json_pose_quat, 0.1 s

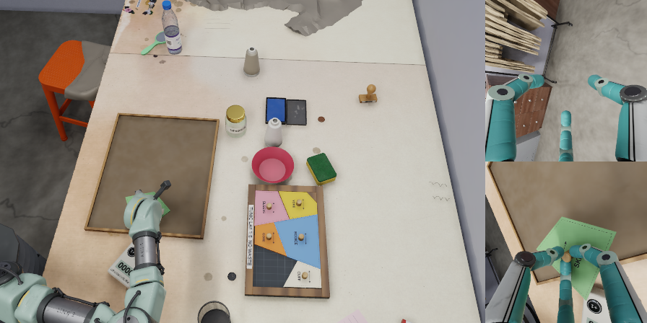R 335 -465 830, 47 25 -85, -76 -38 -53, 11, tips 0 -12 146, 13 7 146, -12 6 146. L 343 568 889, 28 74 -61, 70 -59 -40, 73, tips 0 45 146, 39 -22 146, -39 -22 146. Base. Camera -195 -795 1987, 52 4 -85, 7 -100 -1
{"right": {"position": [0.335, -0.465, 0.830], "rotation": [0.238, -0.818, 0.504, -0.141], "gripper": 0.011, "thumb": [0.000, -0.012, 0.146], "index": [0.013, 0.007, 0.146], "middle": [-0.012, 0.006, 0.146]}, "left": {"position": [0.343, 0.568, 0.889], "rotation": [0.336, -0.846, -0.302, -0.284], "gripper": 0.073, "thumb": [0.000, 0.045, 0.146], "index": [0.039, -0.022, 0.146], "middle": [-0.039, -0.022, 0.146]}, "base": [0.000, 0.000, 0.000]}

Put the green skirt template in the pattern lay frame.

{"right": {"position": [0.315, -0.519, 0.831], "rotation": [0.206, -0.722, 0.635, -0.181], "gripper": 0.000, "thumb": [0.000, -0.005, 0.142], "index": [0.002, 0.001, 0.140], "middle": [0.000, 0.000, 0.140]}}
